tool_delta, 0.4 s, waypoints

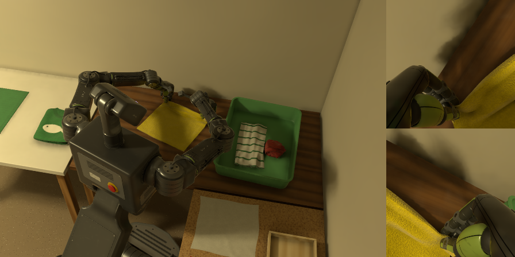R 86 1434 1457, -1 100 -2, 47 2 88, 0, tips 15 39 126, 22 54 127, 4 52 127, -13 47 122, -27 48 110. L -103 1436 1571, -2 100 -3, -61 -4 -79, 1, tips 13 -41 126, 21 -57 127, 3 -55 127, -13 -47 122, -28 -49 110. Base. Camera 2248, 2 72 69, 100 -2 0

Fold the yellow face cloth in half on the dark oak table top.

R502455461497500500501t501514495i499491497m500493497r500500500l500500500 L502547461503500500499t503484495i499511496m501507497r500500500l500500500 B500500500
